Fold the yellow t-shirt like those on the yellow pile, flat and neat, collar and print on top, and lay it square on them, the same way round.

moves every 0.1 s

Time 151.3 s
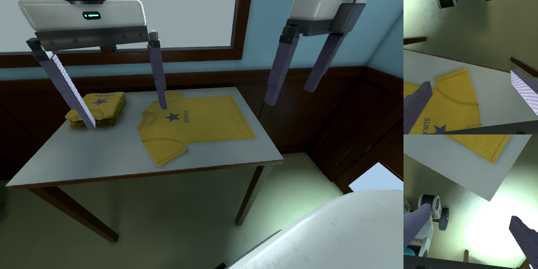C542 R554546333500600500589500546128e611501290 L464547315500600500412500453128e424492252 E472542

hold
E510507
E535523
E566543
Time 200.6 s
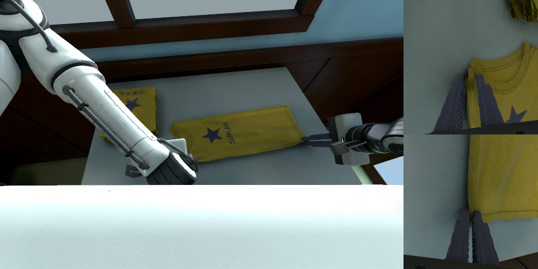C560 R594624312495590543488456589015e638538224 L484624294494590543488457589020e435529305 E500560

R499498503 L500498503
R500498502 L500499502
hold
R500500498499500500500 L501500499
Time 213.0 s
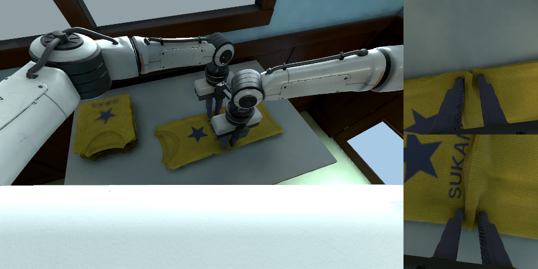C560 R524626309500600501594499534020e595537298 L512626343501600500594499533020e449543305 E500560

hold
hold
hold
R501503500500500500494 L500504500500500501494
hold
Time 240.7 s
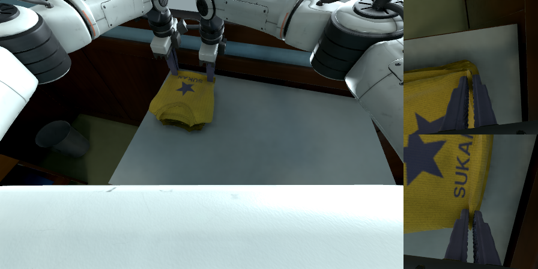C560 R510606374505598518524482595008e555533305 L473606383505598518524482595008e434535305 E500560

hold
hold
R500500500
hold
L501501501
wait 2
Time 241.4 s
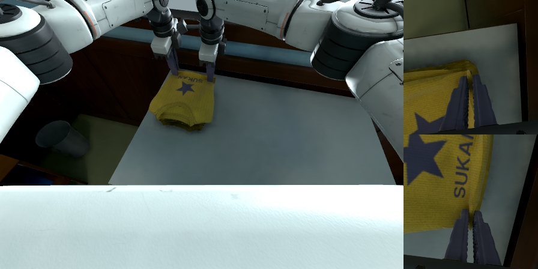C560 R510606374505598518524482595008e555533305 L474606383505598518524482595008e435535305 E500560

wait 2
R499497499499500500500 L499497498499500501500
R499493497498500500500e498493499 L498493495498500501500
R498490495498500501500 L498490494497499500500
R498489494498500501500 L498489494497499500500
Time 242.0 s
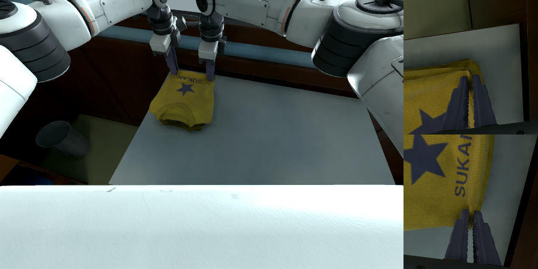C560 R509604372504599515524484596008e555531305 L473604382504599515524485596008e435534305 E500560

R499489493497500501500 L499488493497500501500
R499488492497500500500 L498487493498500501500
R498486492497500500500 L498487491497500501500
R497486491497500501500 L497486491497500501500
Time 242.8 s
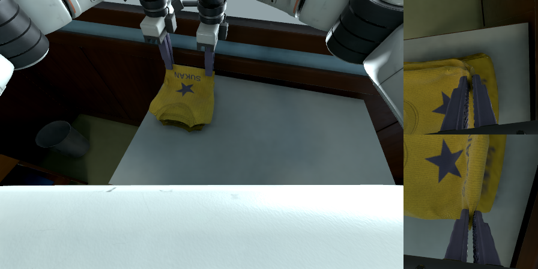C560 R507592365501600507525493597008e557525305 L471592374502600507524493597008e431527305 E500560

R497484487497500502500 L497484488496500499500e493489497
R497485487498500502500 L497485487
R497485487498500503500 L496484486497501499500
R496484486e510489497 L497484486497500498500
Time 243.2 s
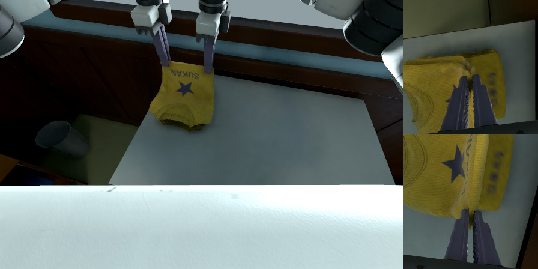C560 R506585359498600504525497597008e562522304 L470585368504600503525497597008e426523304 E500560

R496484486499500502500 L497484486497500498500
R496484486499500503500 L496484485498500498500
R496484485499500503500 L496484485498500498500
R497484485499500502500 L497484485
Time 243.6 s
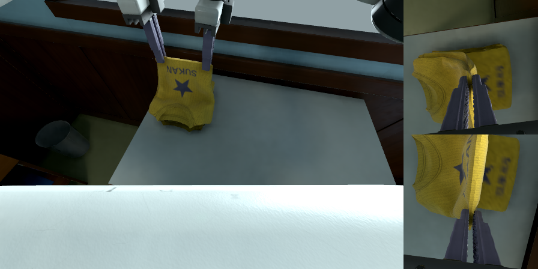C560 R504577352494600503525498597008e566518303 L468577361507600500524499597008e420520301 E500560

R496484485499500502500 L497484485498500498500
R496484485500500503500 L497484485
R496484485500500503500 L496485484498500498500e487490493
R496485485500500503500 L496485484498500497500e486492493
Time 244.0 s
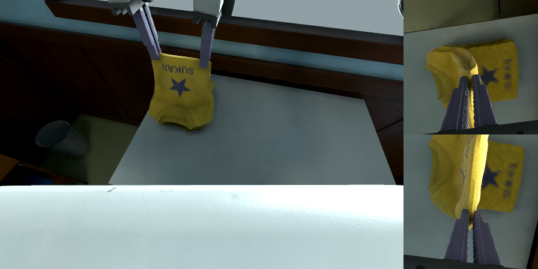C560 R502570346490599503525499597008e570514302 L467570355509600498524500597008e414517299 E500560

R496485485 L496485485499500497500
R496485485500500503500 L497486485499500497500
R496486485500500503500 L497485485498500497500
R496486486500499503500e507491496 L497485485498500497500
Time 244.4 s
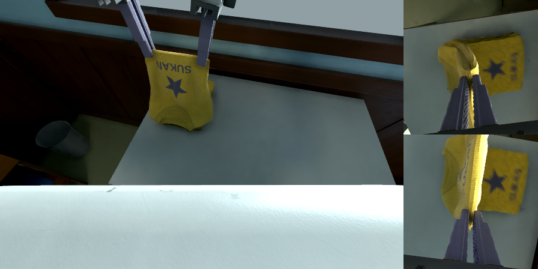C560 R500564339486599504525500597008e574512301 L465564348514599496524500597008e407515296 E500560

R495486486500499503500 L497486486499500497500
R496487485500500503500 L497487486499500497500
R497487486500500503500 L497488486499501497500
R497488487500500503500 L497488487499501496500
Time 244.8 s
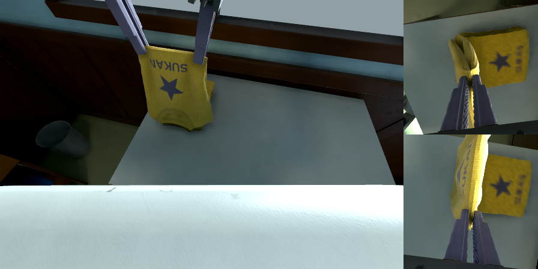C560 R499558333481598505525500597008e578509299 L464558342518598495525500597008e402514292 E500560

R496489488500500503500 L497488487499500496500
R496489489501500504500 L497489488498500497500
R497489489501500504500 L498490489498500497500
R498490490500500504500 L498490490499500496500
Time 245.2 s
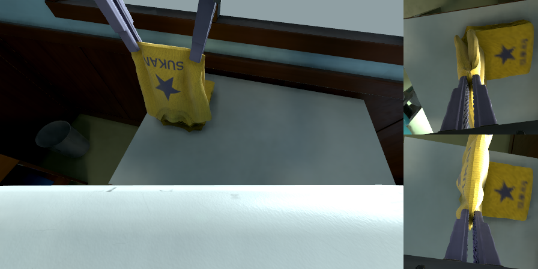C560 R497553327476597506525500597008e581507297 L462553336524597494525500597008e397514290 E500560

R497491491500500504500 L498491491499500496500
R497492492501500505500 L498492492498500496500e493496493
R498493493501500505500 L499493493498500497500e494497494
R499494494501500505500 L499494494499500497500
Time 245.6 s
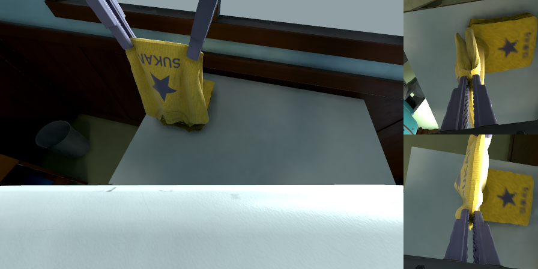C560 R496549324469595508525500597008e585507296 L462549333529595492524501597008e394513287 E500560

L500497497
R499499500 L500499499
hold
hold
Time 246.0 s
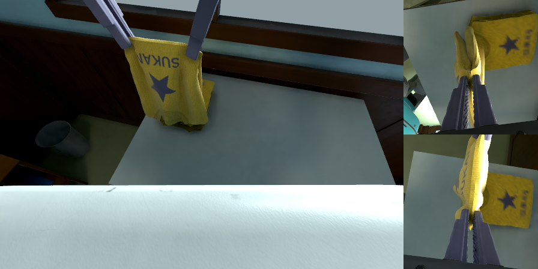C560 R496549323467594508525500597008e586508296 L461549332531595492525501597008e393513286 E500560

hold
hold
hold
hold
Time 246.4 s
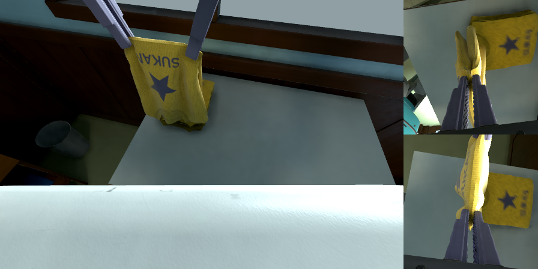C560 R496549323467594508525501597008e586508296 L461549332531595492525501597008e393513286 E500560

hold
hold
hold
hold
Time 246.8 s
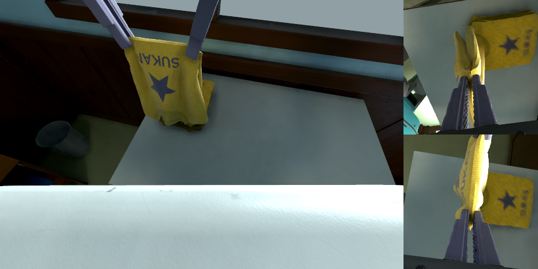C560 R496549323467594508525500597008e586508296 L461549332531595492525501597008e393513286 E500560

hold
hold
hold
hold
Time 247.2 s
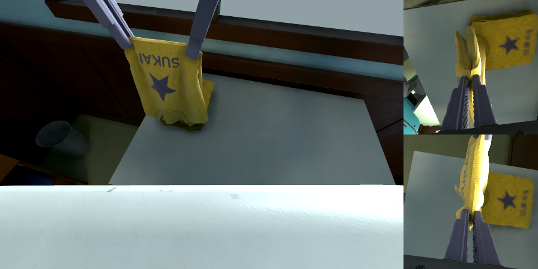C560 R496549323467594508525500597008e586508296 L461549332531595492525501597008e393513286 E500560

R500499499500500499500 L501499500501500500500
R499498499500500498500 L501498500501500501500
R498498500500500497500 L501498500501500503500
R498500501499500496500 L502500500501500504500
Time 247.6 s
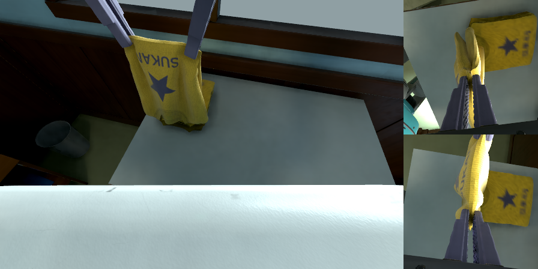C560 R495548323471595508525500597008e584506296 L462548332528596493525500597008e394512287 E500560

R497501501499500495500 L503501499501500504500
R497500501499500495500 L503500499501500505500
R497500500499500495500 L503500499501500505500
R497500501499500495500 L504500499502500505500
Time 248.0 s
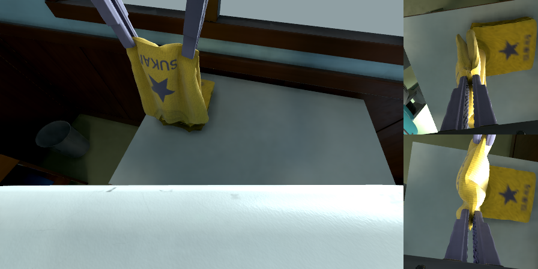C560 R494548323478597506525500597008e578504297 L463548331521598495525500597008e397510288 E500560

R497500501499500494500e484491499 L503500499502500505500
R497500500499500494500 L503500499501500505500
R497500500499500495500 L503500499501500505500
R497500501499500495500 L503499500501500505500
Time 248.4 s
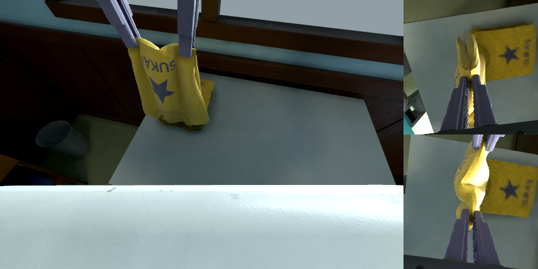C560 R492548324487599504525500597008e571501297 L465548331513599497525500597008e400508289 E500560

R497500501499500495500 L503500500501500505500
R497500501499500496500 L502500499501500504500
R498500501499500496500 L502500499501500503500
R499500501500500497500 L502500499501500503500
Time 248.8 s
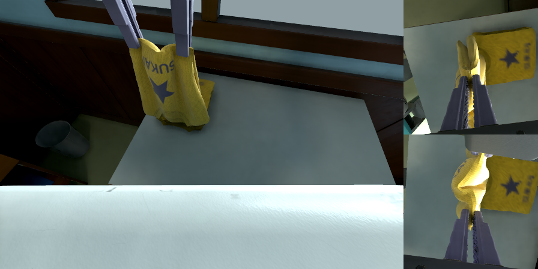C560 R491548324493600502524500597008e564500297 L466548331507600499525500597008e403506290 E500560

R499500500
R500499500500500500500
hold
hold
hold
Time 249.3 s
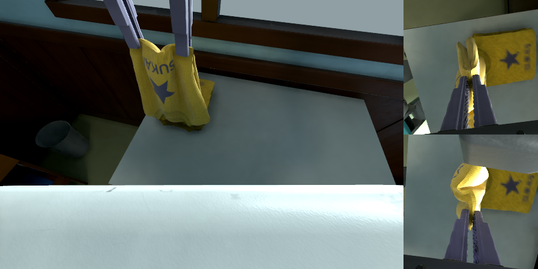C560 R491548324494600502524500597008e563500297 L466548331506600499525500597008e404506290 E500560

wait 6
R500501500 L499500500
R501502499499501501500 L498501500499500499500
R502502499500501502500 L498502500
R502502499500500502500 L497502500499500499500
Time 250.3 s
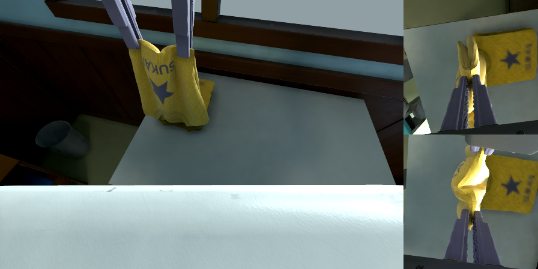C560 R492549324492600502525500597008e565500297 L465549331507600498525500597008e403506290 E500560

R502502498500500502500 L497502499500500498500
R502502497501500503500 L496503499500500498500
R503503497501500503500 L496503500499500498500
R504503498500500503500 L497503500499500498500
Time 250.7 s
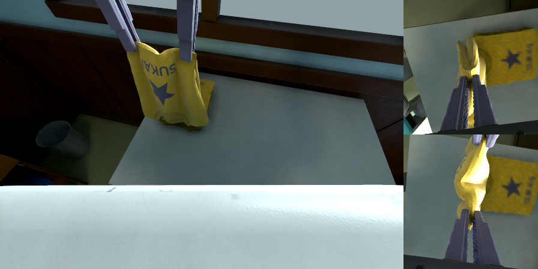C560 R493550323488599503525500597008e569502297 L463550331510599497525500597008e401508290 E500560

R503503498500500503500 L496503500500500498500
R503503498501500503500 L496502499500500498500
R503502498501500503500 L496502499499500498500
R503502498500500503500 L497503500
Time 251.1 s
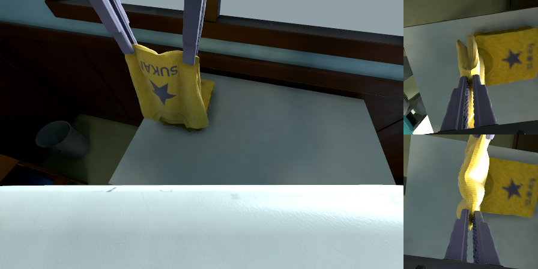C560 R494551322483598504525500597008e574503297 L462551330513599497525500597008e398510288 E500560

R503502498500500503500 L497503500499500499500
R503502498 L497502499500500498500
R502502498501500502500 L497501499500500498500
R501502499 L497501500
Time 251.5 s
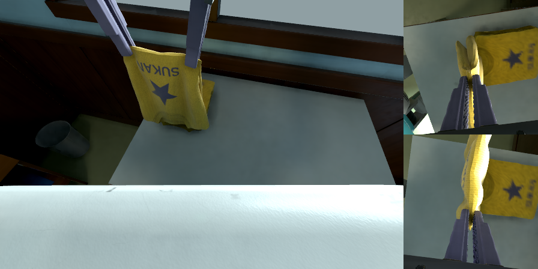C560 R495552321480598505525500597008e579505297 L460552330515599496525500597008e396511288 E500560

R502501500500500501500 L499501500
hold
hold
hold
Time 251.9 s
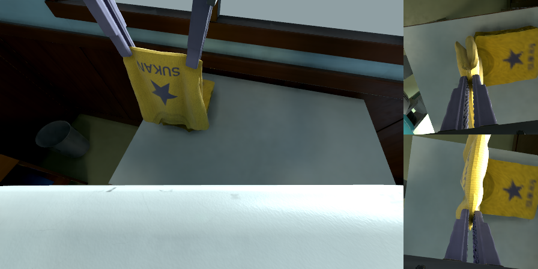C560 R496552321479598505525500597008e579505297 L460552330515599496525500597008e396511287 E500560

hold
hold
hold
hold
hold
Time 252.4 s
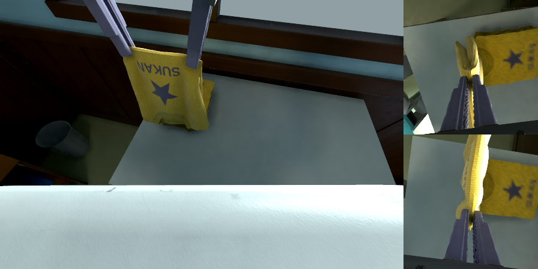C560 R496552321479598505525500597008e579505297 L460552330515599496525500597008e396511287 E500560

hold
hold
R499504499501499501500 L499504500
R498509499 L498509500500500499500
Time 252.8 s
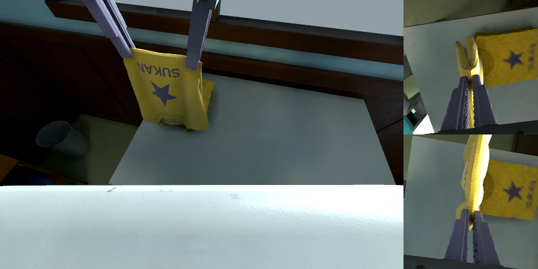C560 R495554321478597506524500597008e580506297 L460553330515599496525500597008e395512287 E500560

R498511499500500502500 L498512499e494504497
R499511499 L499511499499500499500e495503497
R500511500500500501500 L500511499
R500511500501500501500 L500511500500500499500
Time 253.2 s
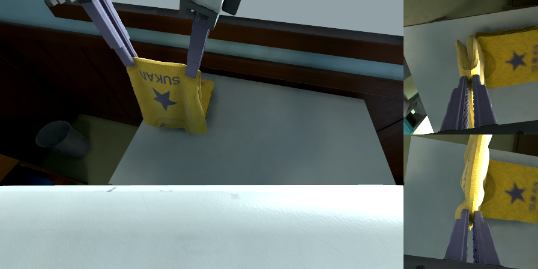C560 R495559321477597506524500597008e581508298 L460559330517598495525500597008e393514287 E500560

R500510500501500502500e506503499 L500510500
R500510501500500502500 L501509501500500499500
R502508506500500502500 L502509506
R503508511 L502509511
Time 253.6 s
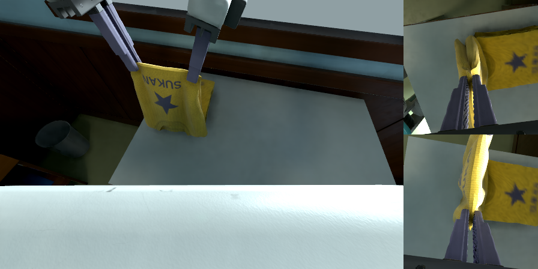C560 R495562323474596507525500597008e584510298 L460563332518598495525500597008e393516287 E500560

R504508514500500501500 L503508514500500499500
R503507514500500502500 L504507515
R503506515 L504506515
R504506516501500501500 L504506515500500500500
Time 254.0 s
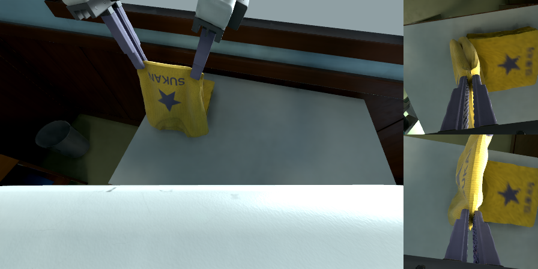C560 R497566329472596507524500597008e585514298 L462566338519598495525500597008e396518290 E500560

R504506515 L504506515
R504506515501500501500 L504507516500500499500
R504507515 L504507516e509501506
R504508516 L504508515e510499506
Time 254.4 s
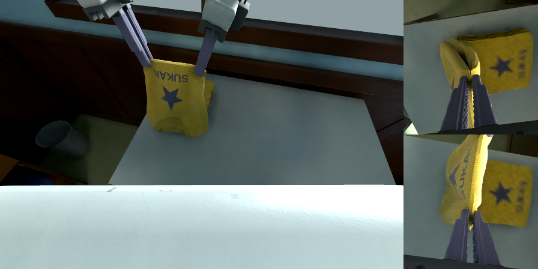C560 R499569336471595507524500597008e585517299 L464569345520598494525501597008e401519293 E500560

R504509516 L504509515
R504510516 L504510516
R504510515 L504510516
R504510515 L504510515
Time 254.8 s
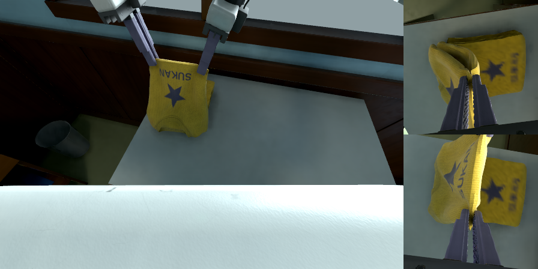C560 R501573343471595507524500597008e584520300 L465573352520598494525500597008e406520297 E500560

R503511515e496503502 L503510515
R503511515 L503511515
R504510515 L504511516
R505511515 L504511516501500500500
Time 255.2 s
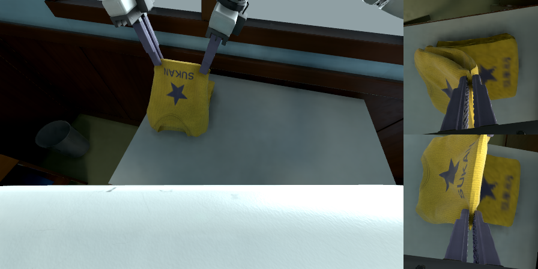C560 R502578349471595507524500597008e582522301 L467578359520598495525500597008e413523300 E500560

R504512515501501500500 L504512515502500500500
R503512515502501500500 L504512514
R503512514502500499500 L503511514502500500500
R504512514502500499500 L504512514
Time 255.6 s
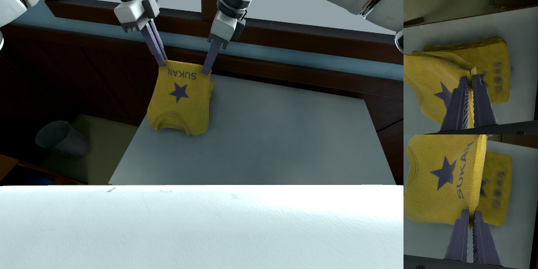C560 R504584356472596509525498597008e581525302 L469583365520598497525498597008e418525302 E500560

R503512513 L503512514502500499500
R503512513502500500500 L503512513
R503512513 L503512512502500500500
R503512511502500499500 L503512512503500500500
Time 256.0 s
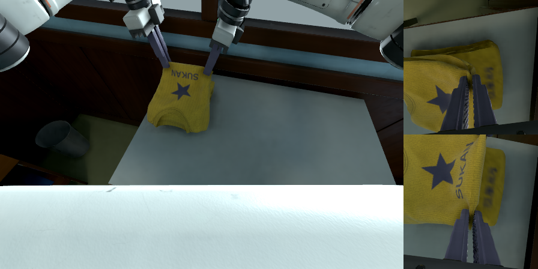C560 R505589362472595511525496597008e579528303 L470589371521598499525496597008e424528304 E500560

R503512511503500499500 L503512511503500500500
R503512511503500498500 L502513511503499500500
R503513510502500498500 L503513511503499500500
R502512509502500498500e495501501 L503512510503500500500
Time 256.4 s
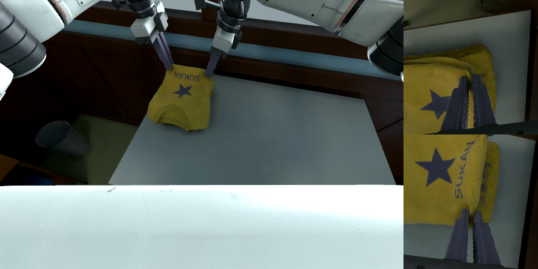C560 R507595366475596514524492597008e577531303 L471595376521598503525492597008e427531304 E500560

R503511510503501498500 L502511509503500500500
R503511509503501498500 L502511509503500500500
R502512508502500498500 L502511509503500500500
R502510508502500498500 L502511508503500501500
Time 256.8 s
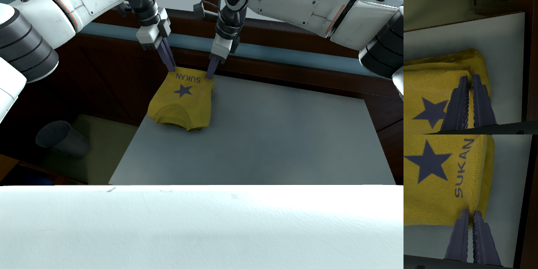C560 R507600370478596518524488596008e575532304 L472600379521598507525488596008e430534305 E500560

R502510508502500498500 L501510507503500501500
R502510507502500498500 L502509507503500500500
R502509506502500498500 L502509507503499500500
R502507506502501498500 L501508507503499501500
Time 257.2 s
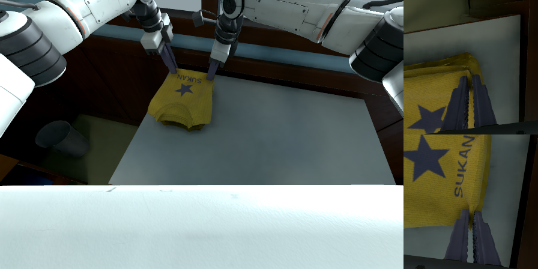C560 R509604373481596521524484596008e573534304 L473604382520597511524484596008e431536305 E500560

R501507506502501498500 L501507506502500501500
R501507505502500498500 L501507505502500500500
hold
L500501501
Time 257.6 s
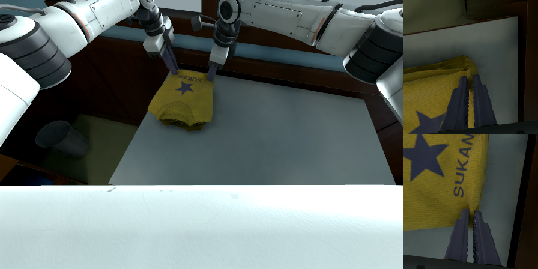C560 R509606375483596522524482595008e571535305 L473606384519597513524482595008e432538305 E500560

hold
hold
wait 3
R500497498499500500500 L499496497499500501500e500494501
R499492495497501500500 L498491494498500502500e499490501
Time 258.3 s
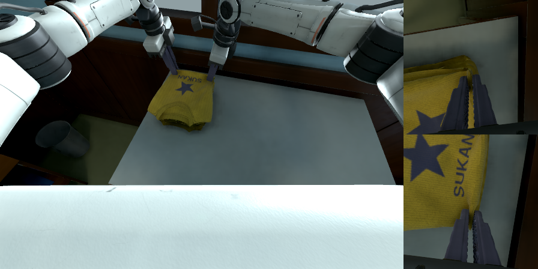C560 R509606374483596522524483595008e571535305 L473606383519597513525483595008e432537305 E500560

R498488492497501500500 L498488492497500501500
R497487491497500500500 L497487491497500501500
R498485490496500500500 L497485490497500501500
R497484488496500500500 L497484488496500501500
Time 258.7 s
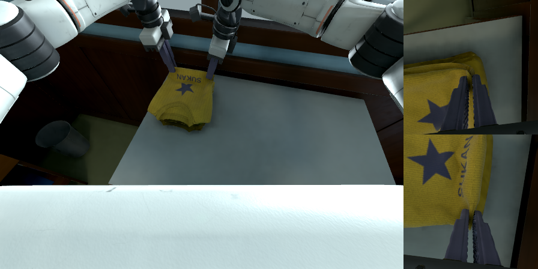C560 R508600371483597517525487596008e571532305 L472600380517598509525487596008e430533305 E500560

R497483487496500500500 L497483487496500500500
R497482487496500500500 L497482487497500501500
R497482486496500500500e500486499 L496482486497500501500
R496481485496500500500e501486498 L497481485496500501500
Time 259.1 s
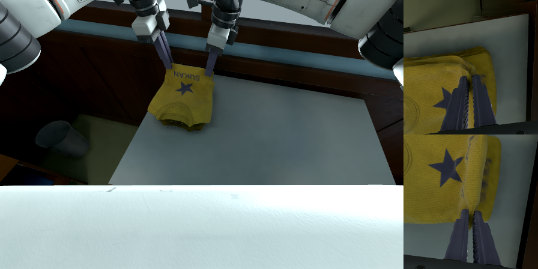C560 R506592365483598512525493597008e571527304 L471592374516599504525492596008e426529304 E500560

R496480484496500499500 L496481484496500502500
R496480484497500499500 L496480483497500502500
R496480483497500500500 L495480482497500501500
R496480482 L495479483498500501500e488486495
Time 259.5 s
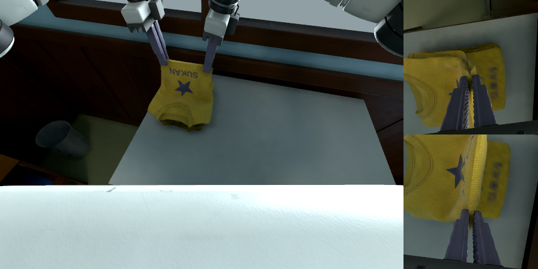C560 R505583357484598507525497597008e572522303 L469583366513599500525497597008e421524303 E500560

R495480482498500499500 L496480482
R495480482498500498500 L496480481499500501500
R495480481498500498500 L494480481498500502500
R496481480 L495481481
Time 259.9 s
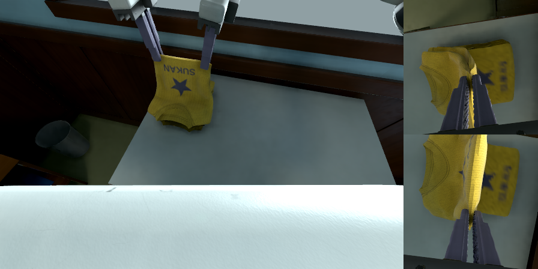C560 R503574349486599505525499597008e573517302 L467574358511599498525499597008e415519300 E500560

R496481481499500499500 L496481481499500501500
R495481481498500498500e498485496 L495481481
R495481481 L495481481
R496482482499499498500 L495482481499500501500
